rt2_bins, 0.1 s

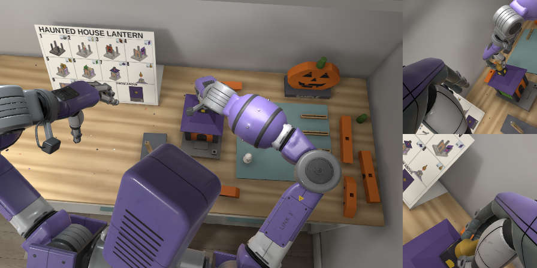R 577 -22 238, -1 -1 -100, 89 45 -1, 20, tips 15 29 124, 23 64 125, 7 64 125, -10 42 56. L 351 180 501, 0 0 -100, -91 42 0, 96, tips 15 12 123, 21 -106 124, 4 -106 125, -13 -107 122. Base. Camera 111 -113 1146, 36 8 -93, 20 -98 0

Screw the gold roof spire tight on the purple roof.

0 128 128 128 128 128 86 243 128 128 128 128 128 128 128 128 128 128 128 128 128 128 128 128 128 128 0 128 128 128 128 128 128 128 128 128 128 128 128 128 128 128
